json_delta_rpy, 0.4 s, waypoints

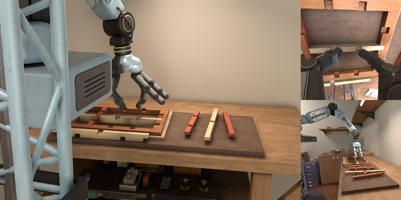R 740 40 932, 1 -14 -99, 9 -99 14, 36, tips 0 -31 176, 30 123 159, 0 29 178, -30 119 162. Base. Camera -465 -375 1308, 93 26 -27, 28 -96 1

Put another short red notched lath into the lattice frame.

{"arm": {"position": {"x": -1.4, "y": -167.1, "z": 3.3}, "rotation": {"roll": -1.0, "pitch": 0.1, "yaw": -3.3}, "thumb": {"thumb_x": 0.0, "thumb_y": 0.1, "thumb_z": 0.1}, "index": {"index_x": 0.0, "index_y": 2.1, "index_z": -2.1}, "middle": {"middle_x": 0.0, "middle_y": 0.4, "middle_z": 0.1}, "ring": {"ring_x": 0.0, "ring_y": 5.9, "ring_z": -5.7}}, "base": {"forward": 0.2, "left": 0.0, "turn_left": 0.0}}
